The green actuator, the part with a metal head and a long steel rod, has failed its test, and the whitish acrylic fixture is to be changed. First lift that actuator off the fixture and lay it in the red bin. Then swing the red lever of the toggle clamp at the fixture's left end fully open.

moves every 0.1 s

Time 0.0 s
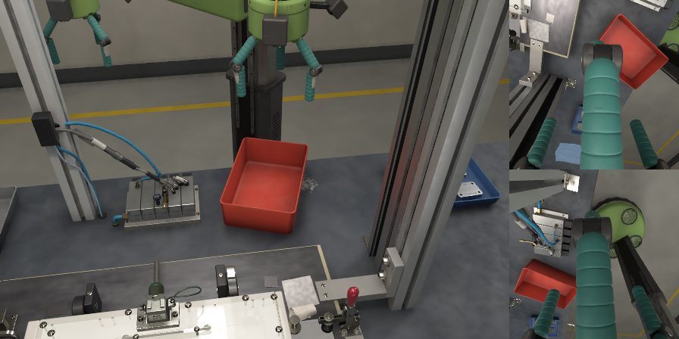C541 R420607455500600500421500561102e373562505 L507595406500600500421500561102e566539444

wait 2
L502502497500497501500
L505504493499493501500e505510499
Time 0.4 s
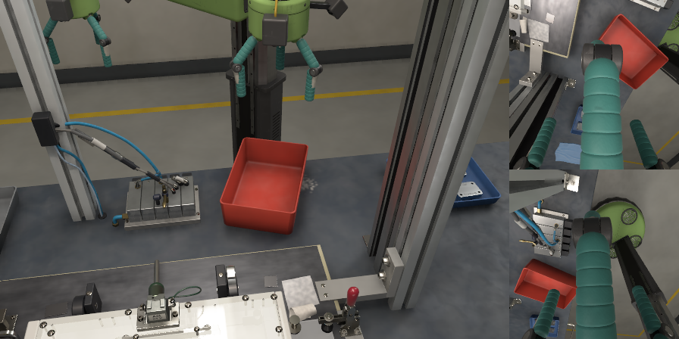C541 R420607455500600500421500561102e373562505 L507595406500600500420500561102e566539444

L509508488499486502500e509518499
L513514483498480503500e511527498
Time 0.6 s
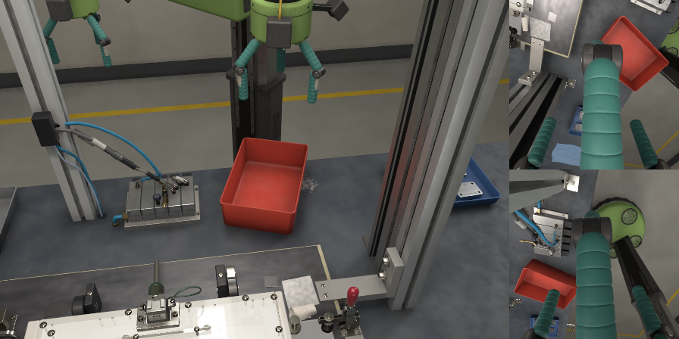C541 R420607455500600500421500561102e373562505 L508596406499600499419500558102e567541444

L516520478498474504500e513536497
L516526475498469505500e512545495
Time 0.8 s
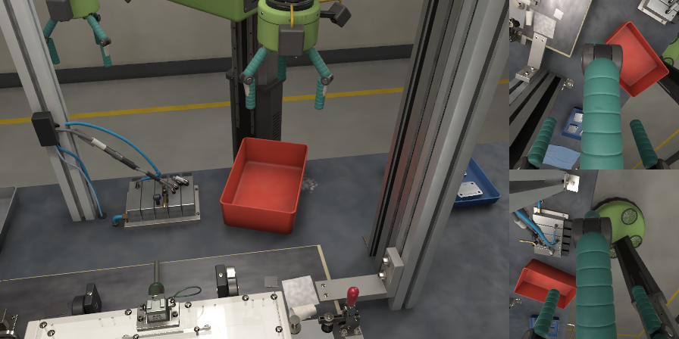C541 R420607455500600500421500561102e373562505 L510598402497600498411498546102e569545444

L514533473499465505500e509552492
L508540472500462505500e504560488
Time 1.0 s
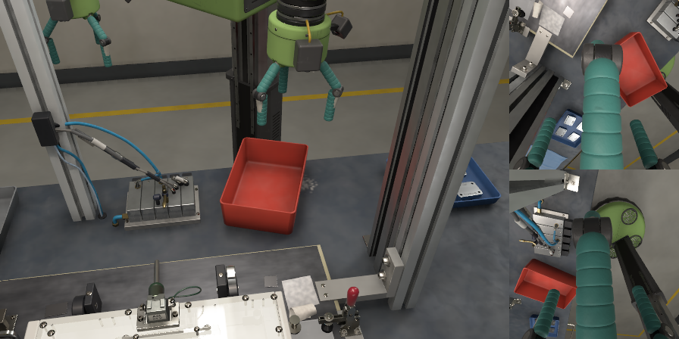C541 R420607455500600500421500561102e373562505 L513602398495600497405496531102e571553443

L500546472501460504500
L490550472501459504500e486568480
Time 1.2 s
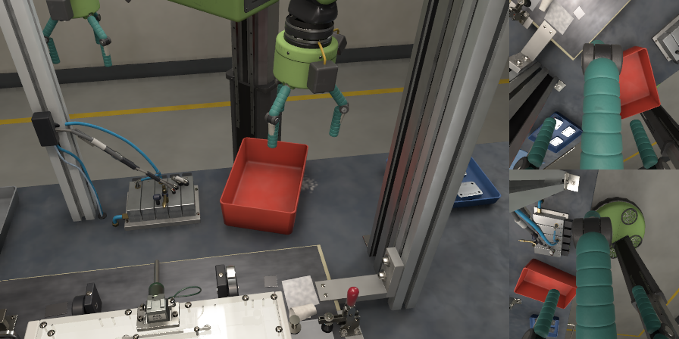C541 R420607455500600500421500561102e373562505 L514609394493600496401493511102e571562441

L478552473501459502500e476566477
L466551475501461501500e466562475
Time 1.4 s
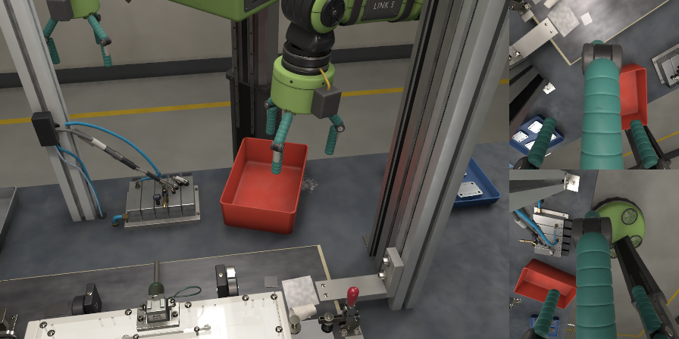C541 R420607455500600500421500561102e373562505 L513614391492600495400492495102e568572438

L453547477500463500500e456556472
L442540479498466499500e447550471
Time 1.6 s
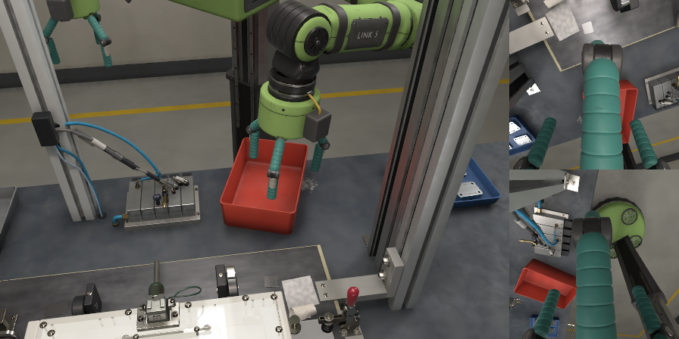C541 R420607455500600500421500561102e373561505 L508622387492600495404491475102e563581434

L434531481495468498500e441540471
L430521484493471498500e437532473
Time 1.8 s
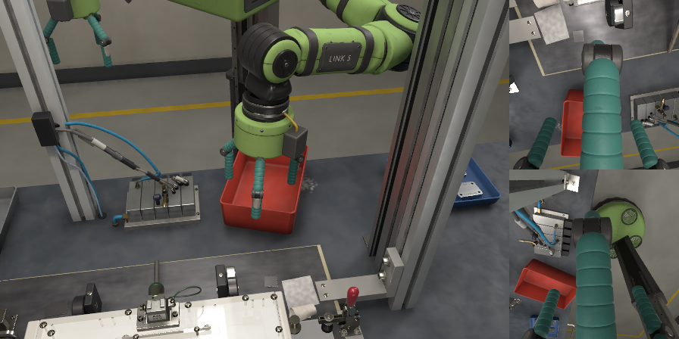C541 R420607455500600500421500561102e373562505 L497630383494600493411492454102e554588429

L428512486491474498500e436523476
L430504489489477498500e437515479
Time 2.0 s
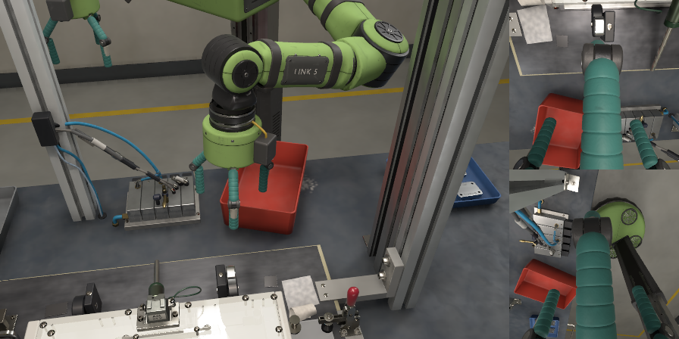C541 R420607455500600500421500561102e373561505 L487632381497599488419491442102e545593426

L434497491488480498500e441508482
L442492493488484498500e447503486
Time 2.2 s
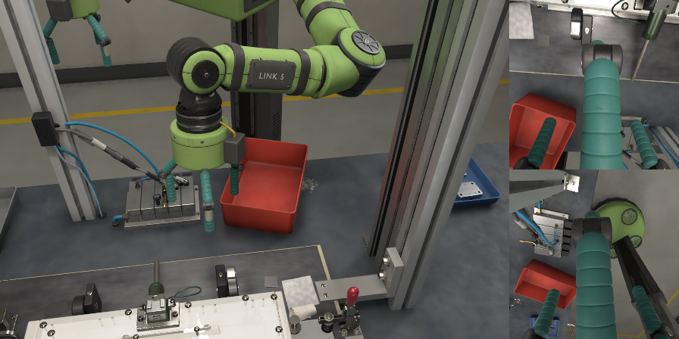C541 R420607455500600500421500561102e373561505 L477633380500599483426489434102e536594423

L451489495489487499500e455499489
L462490497490490500500
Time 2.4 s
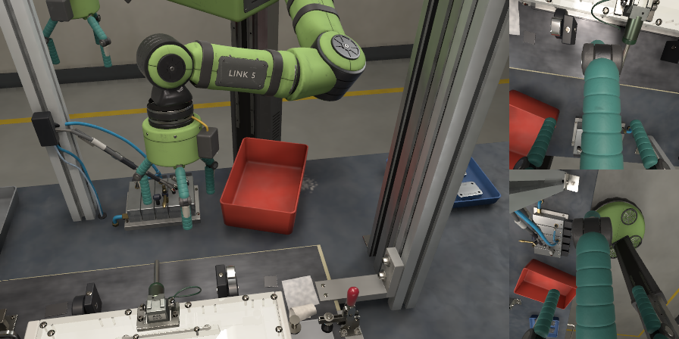C541 R420607455500600500421500561102e373562505 L469631379503597477431485429102e528594421

L473492498493493500500
L484495499
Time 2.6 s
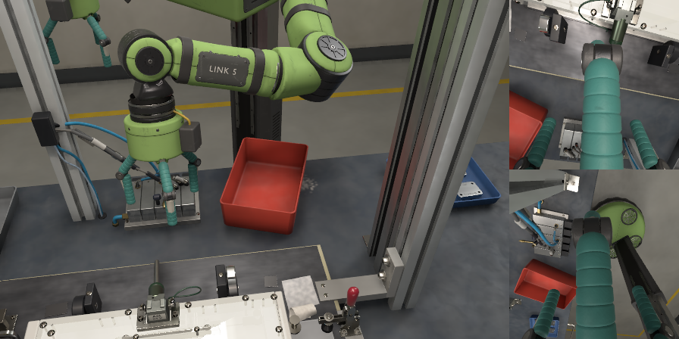C541 R420607455500600500421500561102e373562505 L463630378504596473434482427102e523594420

L493497499498498500500
hold
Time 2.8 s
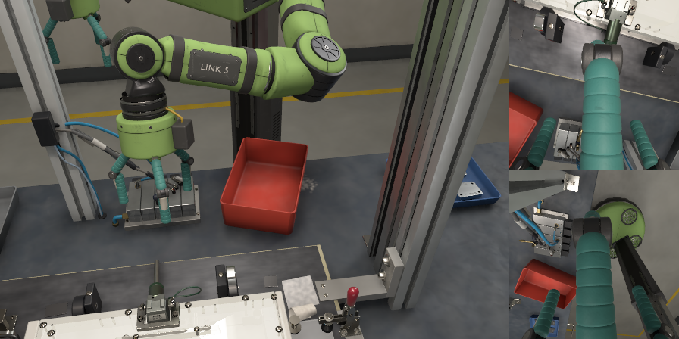C541 R420607455500600500421500561102e373562505 L462629378504596472435481426102e522594420

hold
hold
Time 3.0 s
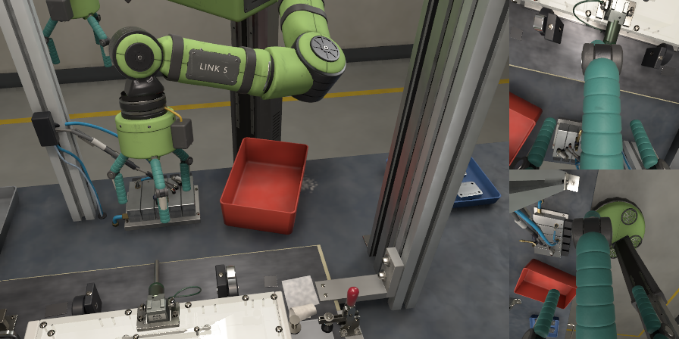C541 R420607455500600500421500561102e373562505 L462629378504596471435481426102e521594420

L500503488500500501489
L500507475500500500473
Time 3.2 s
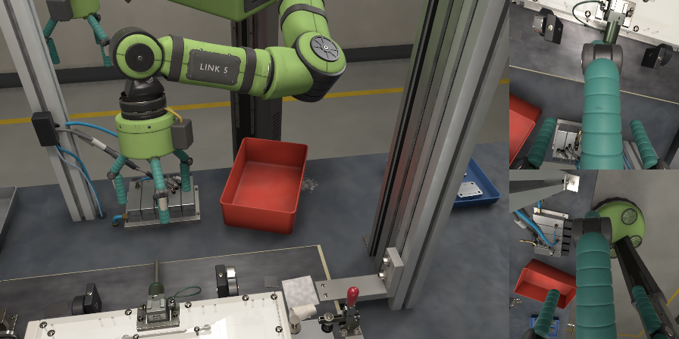C541 R420607455500600500421500561102e373562505 L462629377504596471435480426098e521594420

L500511456
L501516443500501500472
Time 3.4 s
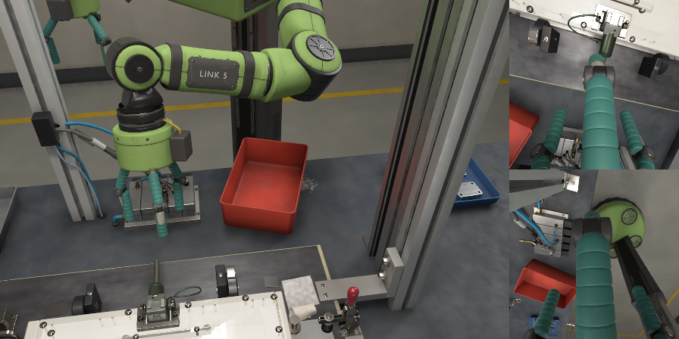C541 R420607455500600500421500561102e373562505 L462631371504596472436481426072e520594419

L501521437
L502527438499501501497
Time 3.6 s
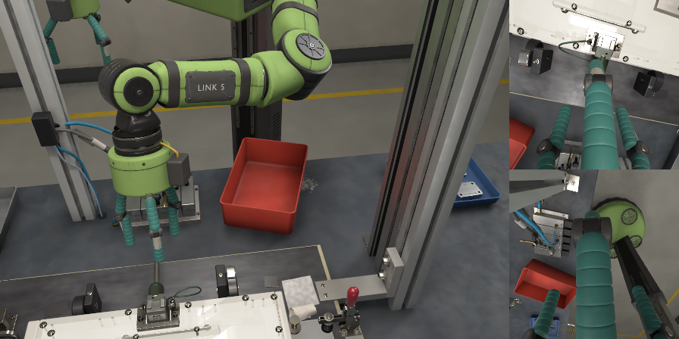C541 R420607455500600500421500561102e373562505 L462634361504596472435481426062e516593419

L502534450
L503540463
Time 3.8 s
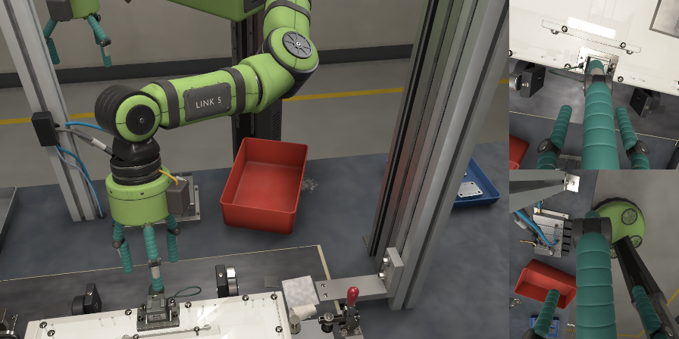C541 R420607455500600500421500561102e373562505 L462639353503596472435481426062e510592419

L502539476
L502534484
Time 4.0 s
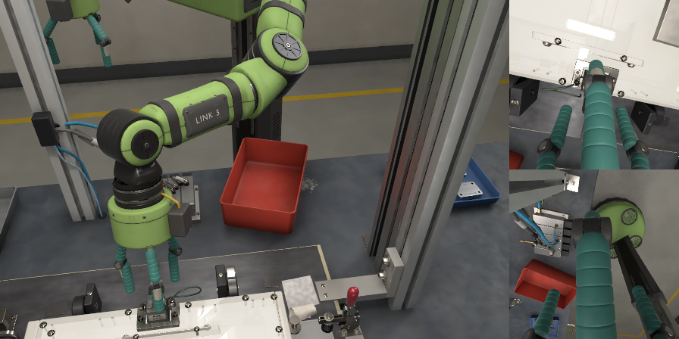C541 R420607455500600500421500561102e373562505 L462645350503596472435480426062e507592419

L501523491
hold
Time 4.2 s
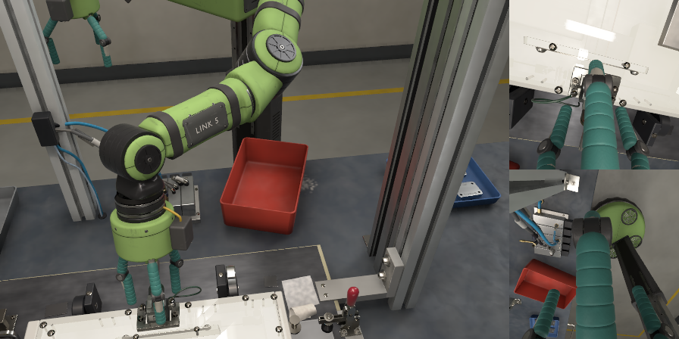C541 R420607455500600500421500561102e373562505 L462648348503596471435480427062e504593420

L500506498
L500502500499500500460
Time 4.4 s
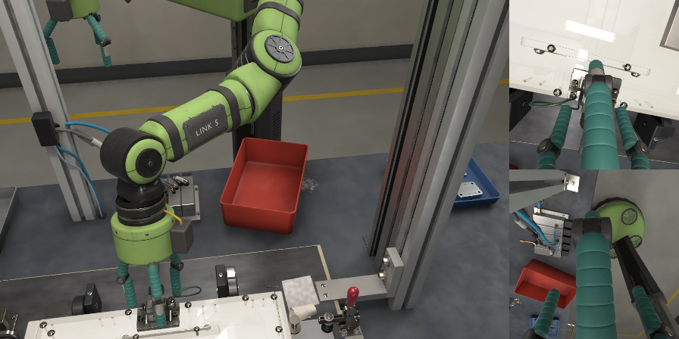C541 R420607455500600500421500561102e373562505 L462649348503596471435480427062e504593420

L500501500500500500460
L500500500500500500460
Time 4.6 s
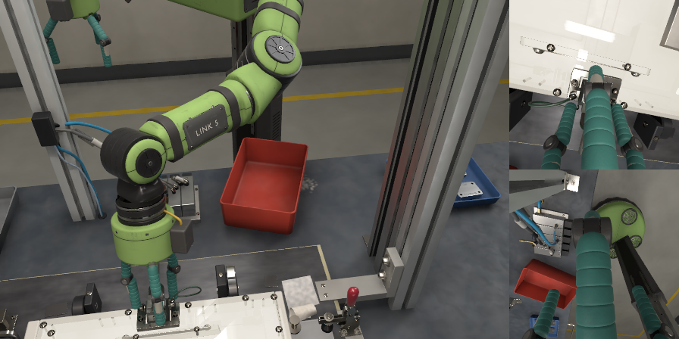C541 R420607455500600500421500561102e373562505 L462649348503596471435480427039e504593420

L500500500500500500460
L500500500500500500490
L500500500500500500490
L500500499500500500490
hold
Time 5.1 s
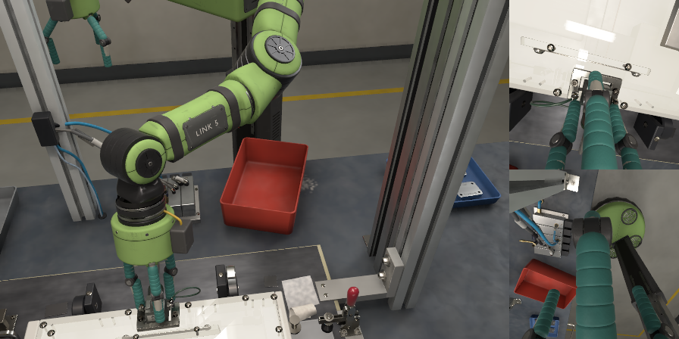C541 R420607455500600500421500561102e373562505 L462649348503596471435480427037e504593420

hold
hold
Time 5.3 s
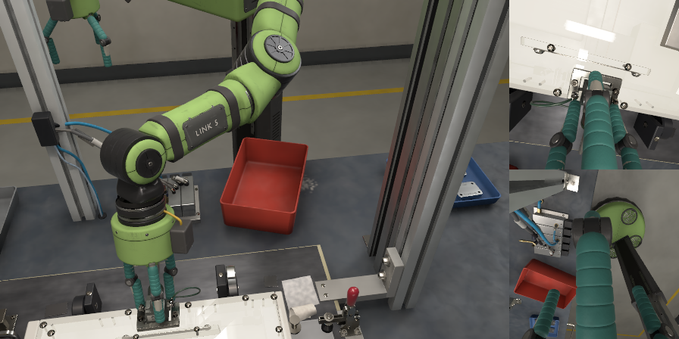C541 R420607455500600500421500561102e373562505 L462649348503596471435480427037e504593420

hold
L500500500
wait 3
L500488500
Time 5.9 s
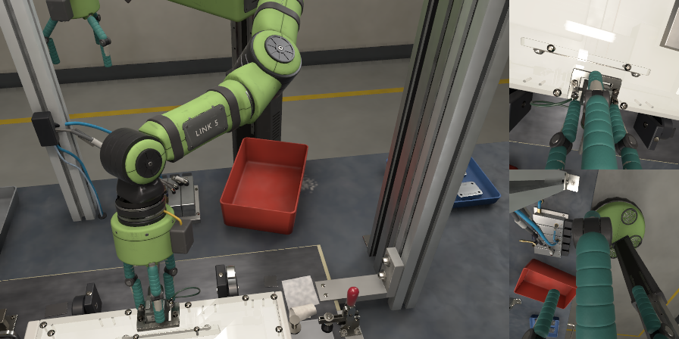C541 R420607455500600500421500561102e373562505 L462649348503596471435480427037e504593420

L501474501
L504458508501500500500e516486493
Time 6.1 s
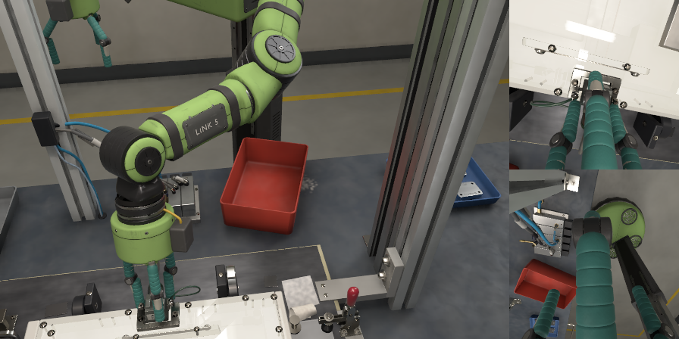C541 R420607455500600500421500561102e373562505 L462647348503596471435480427037e504593420

L510450518503499499500e526485494
L518459535505499498500
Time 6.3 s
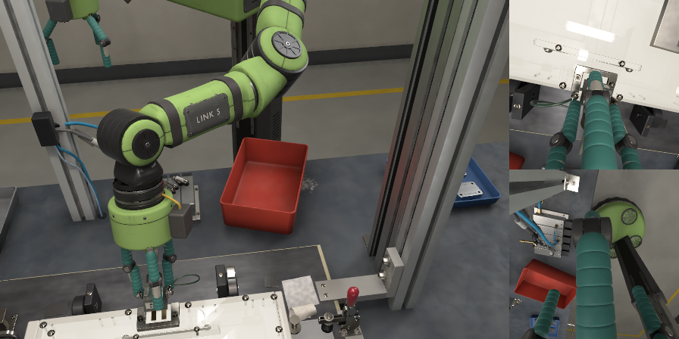C541 R420607455500600500421500561102e373562505 L463641350503596471435480427037e508591418

L526474550507498498500
L532491561509498498500
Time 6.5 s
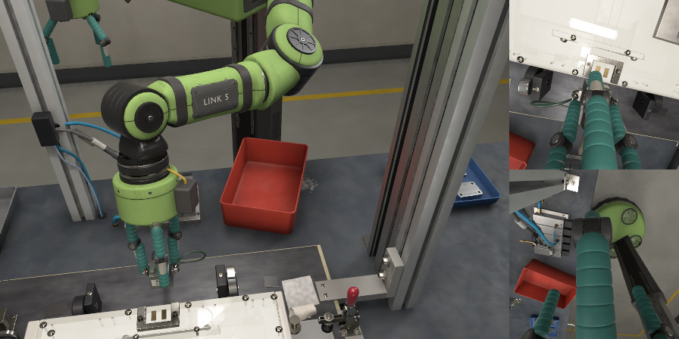C541 R420607455500600500421500561102e373562505 L466635355504596474435483426037e514590418

L536501566510498497500
L537506568510498497500
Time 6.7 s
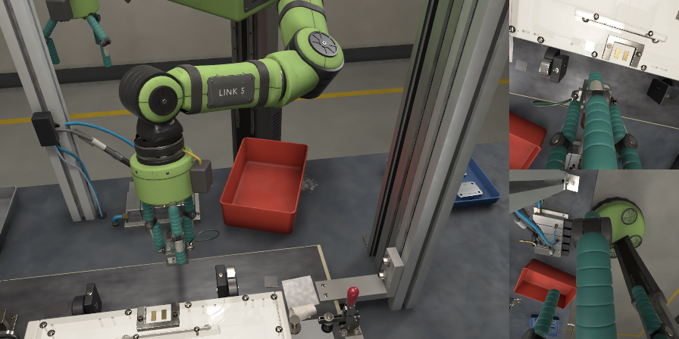C541 R420607455500600500421500561102e373562505 L471634365505597478436486424037e522593419

L537508569510498497500e553507514
L537509569510498497500e551503515
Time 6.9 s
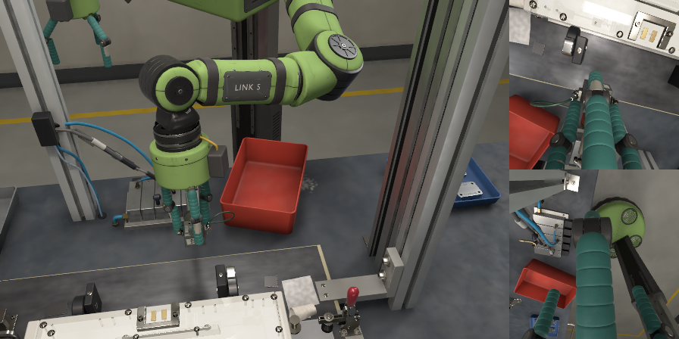C541 R420607455500600500421500561102e373562505 L476636374507598482437491423037e530594421

L537510569510498497500e550499516
L536512569510498497500
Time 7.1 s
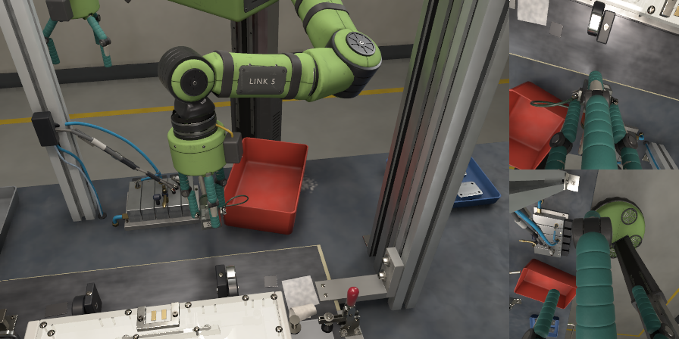C541 R420607455500600500421500561102e373562505 L481637382508599485437494423037e538594423

L536514569510498497500
L536515568510498497500
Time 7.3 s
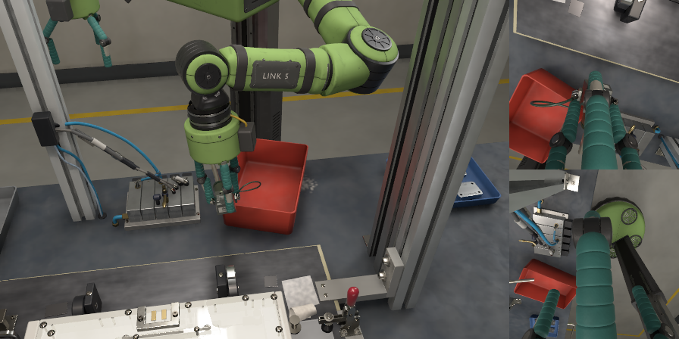C541 R420607455500600500421500561102e373562505 L487639394510599491438499422037e545594426

L536516568510498497500
L535517567510498498500
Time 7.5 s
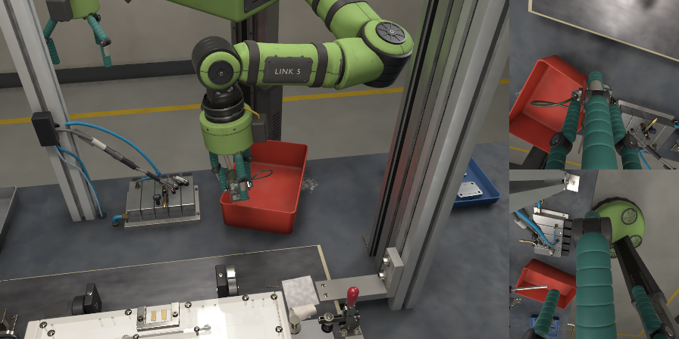C541 R420607455500600500421500561102e373562505 L492641404511599495439503421037e552592429

L534517565509498498500
L529515557508499498500
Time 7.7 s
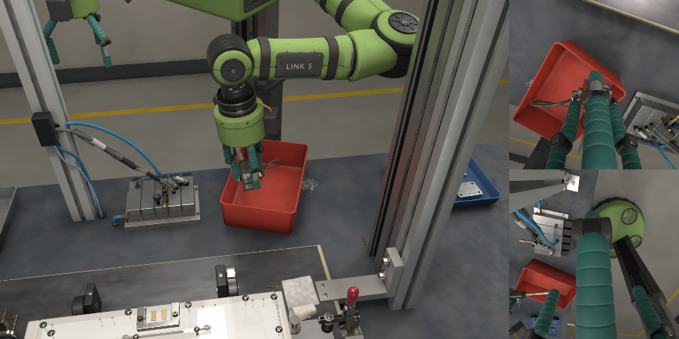C541 R420607455500600500421500561102e373562505 L496643411512599498439506421037e558589432

L523512545506499499500
L514508530505499499500
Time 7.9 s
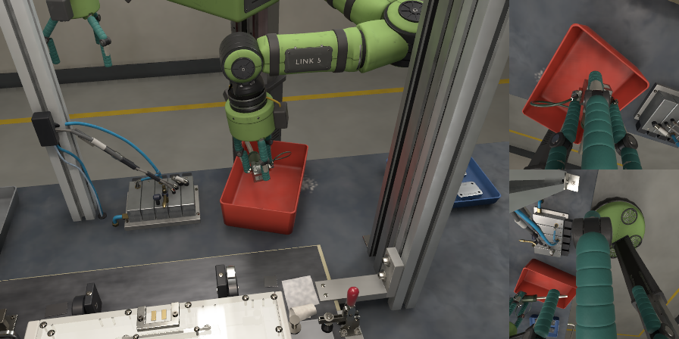C541 R420607455500600500421500561102e373562505 L502646421513599503440510421037e562586435

hold
hold
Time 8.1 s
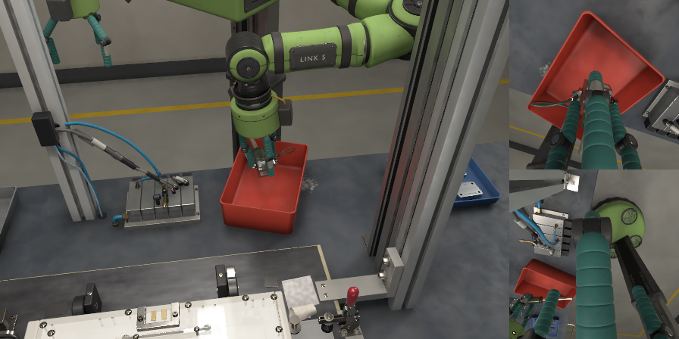C541 R420607455500600500421500561102e373562505 L503647424514599504440512421037e564584435

L501500502
hold
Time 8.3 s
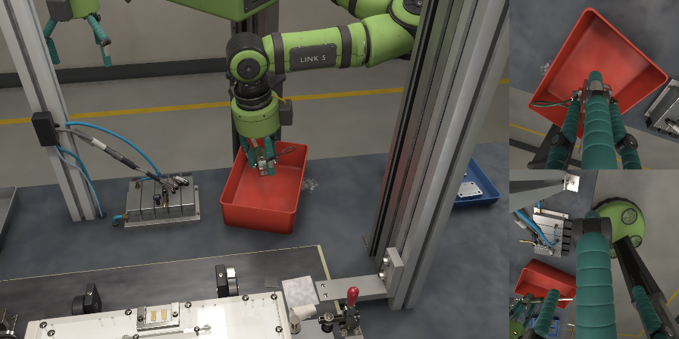C541 R420607455500600500421500561102e373562505 L504647425514599505440513421037e564584436

hold
L501511501
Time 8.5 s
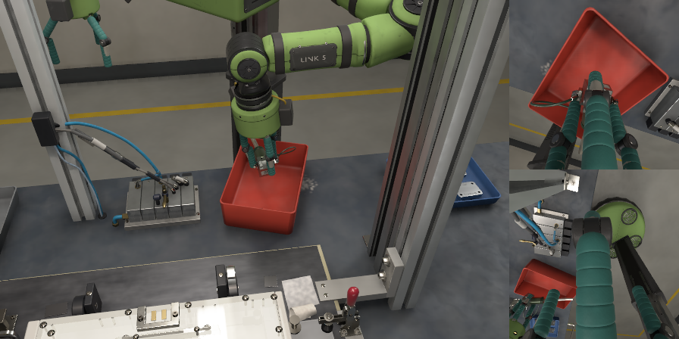C541 R420607455500600500421500561102e373562505 L504647425514599505440513421037e564584436

L502524500500501500500
L502540500
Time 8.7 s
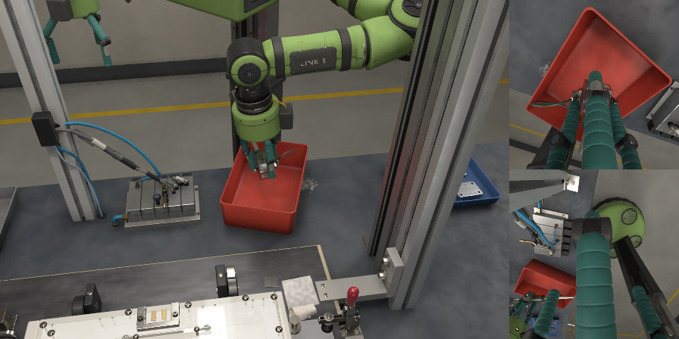C541 R420607455500600500421500561102e373562505 L504651425514599505440513421037e564585436

L502551500
L501555500
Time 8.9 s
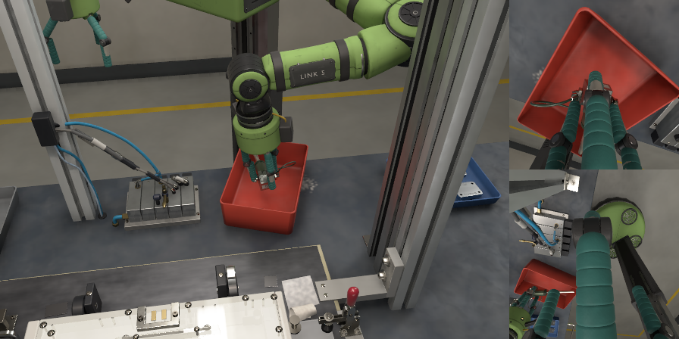C541 R420607455500600500421500561102e373562505 L504658425514599506440513421037e564588436

L501553501
L500543501
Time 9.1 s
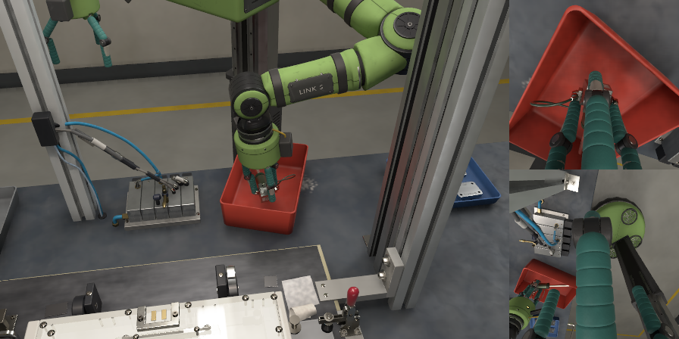C541 R420607455500600500421500561102e373562505 L504667425514599506440513421037e563591437

L500532501
hold
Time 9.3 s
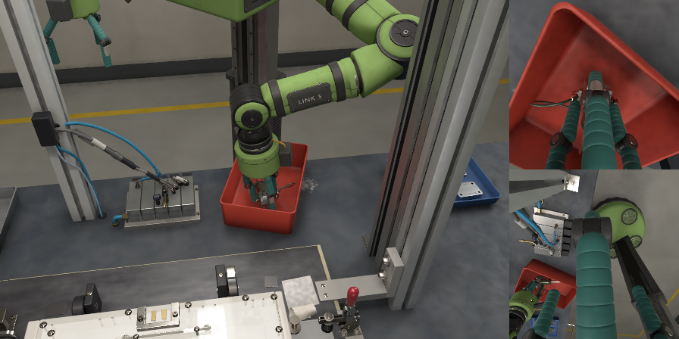C541 R420607455500600500421500561102e373562505 L504671425514599505440513421037e562594437

L500509500
L500503500
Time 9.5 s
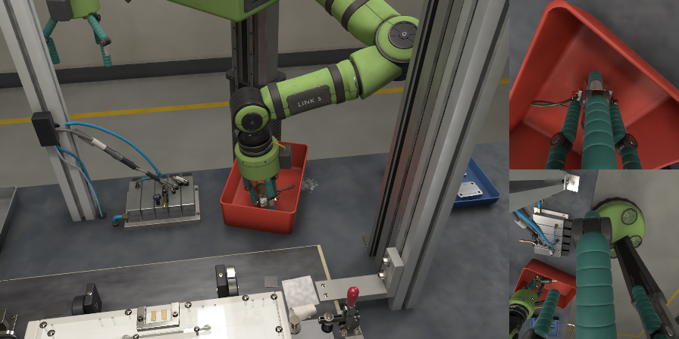C541 R420607455500600500421500561102e373562505 L504672425514599505440513421037e561595437

hold
hold
hold
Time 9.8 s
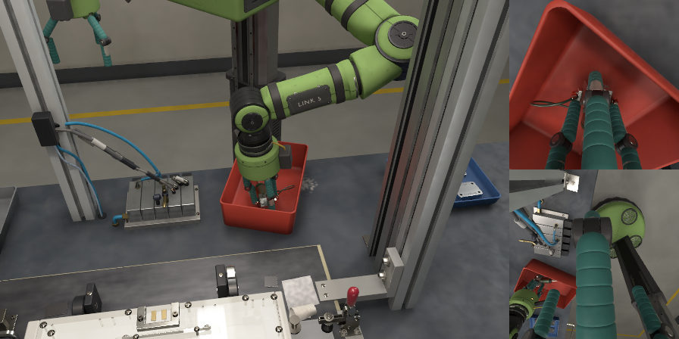C541 R420607455500600500421500561102e373562505 L504672425514599505440513421037e561595437

L500502500500500500514
L500501500500500500511
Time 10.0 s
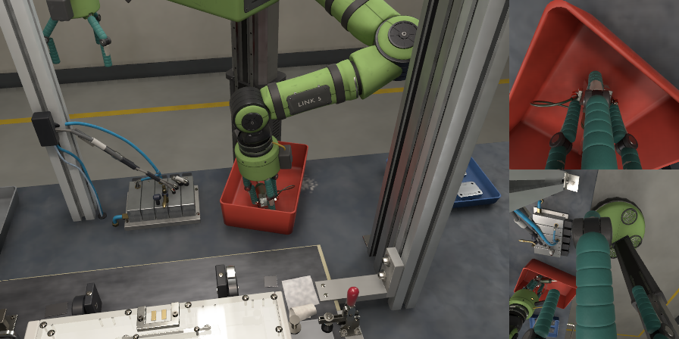C541 R420607455500600500421500561102e373562505 L504672425514599505440513421037e561595437

hold
hold
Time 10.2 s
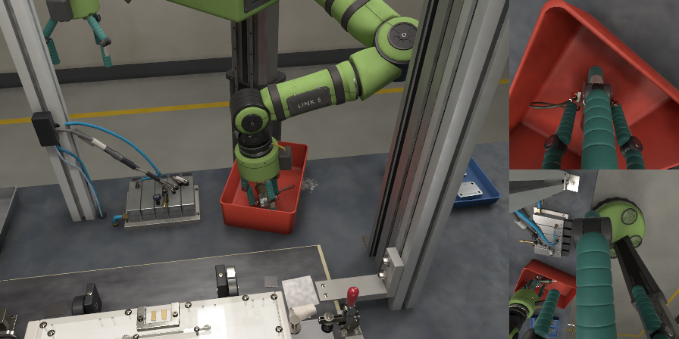C541 R420607455500600500421500561102e373562505 L504673425514599505440513421048e561596438

hold
hold
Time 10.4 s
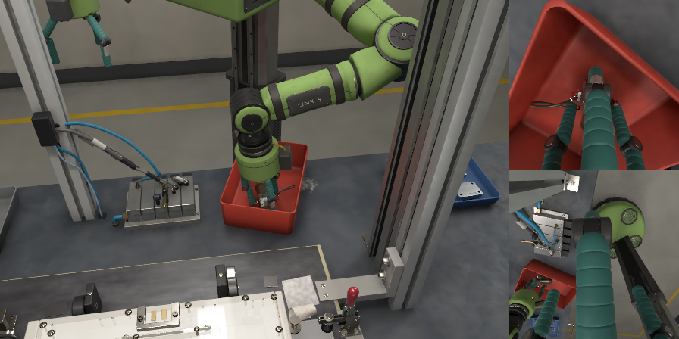C541 R420607455500600500421500561102e373562505 L504673425514599505440513421048e561596438

hold
hold
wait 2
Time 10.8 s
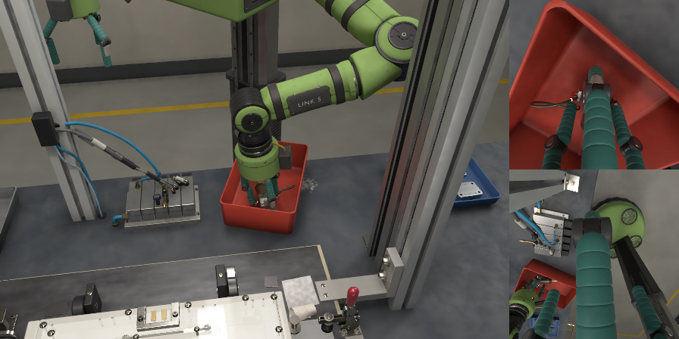C541 R420607455500600500421500561102e373562505 L504673425514599505440513421048e561595438

hold
L499487499
L497472499
